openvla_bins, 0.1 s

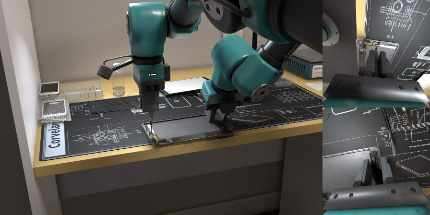R 141 16 962, -9 65 75, 96 -13 24, 24. L -27 -6 870, 3 93 37, -24 -35 90, 10. Camera 393, -4 -93 -37

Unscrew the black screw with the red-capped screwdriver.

128 128 128 128 128 128 1 129 128 128 127 91 113 0
